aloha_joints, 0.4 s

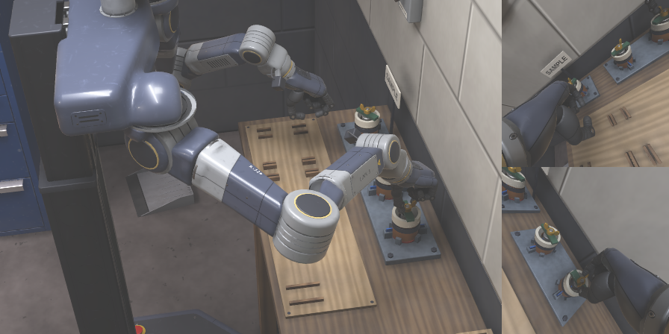R joints 41 79 -102 87 62 -44 29, 566 -121 99, 0 0 -100, 88 47 0, 11, tips 12 28 124, 16 65 126, 7 43 74, -10 40 67, -22 39 60. L joints 70 35 -91 125 16 -89 37, 419 180 120, 0 -1 -100, -100 -2 0, 12, tips 18 -28 106, 18 -66 108, 6 -43 74, -10 -40 66, -21 -39 59. Torso joints 608. Base. Camera 112 -1357 1299, 8 76 -64, 99 -14 -5
[1.224, 0.602, -1.580, 2.186, 0.275, -1.552, 0.648, 0.12, 0.018, -0.028, 0.106, 0.018, -0.066, 0.108, 0.006, -0.043, 0.074, -0.010, -0.040, 0.066, -0.021, -0.039, 0.059, 0.718, 1.382, -1.777, 1.518, 1.088, -0.768, 0.504, 0.12, 0.012, 0.028, 0.124, 0.016, 0.065, 0.126, 0.007, 0.043, 0.074, -0.010, 0.040, 0.067, -0.022, 0.039, 0.060, 0.608, 0.000, 0.000, 0.000]

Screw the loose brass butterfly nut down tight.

[1.226, 0.602, -1.581, 2.187, 0.275, -1.551, 0.648, 0.12, 0.018, -0.028, 0.106, 0.017, -0.066, 0.108, 0.006, -0.043, 0.074, -0.010, -0.040, 0.066, -0.021, -0.039, 0.059, 0.642, 1.332, -1.739, 1.578, 0.754, -1.052, 1.113, 0.09, 0.020, 0.030, 0.123, 0.015, 0.064, 0.125, 0.007, 0.043, 0.074, -0.010, 0.040, 0.067, -0.021, 0.039, 0.060, 0.608, 0.000, 0.000, 0.000]
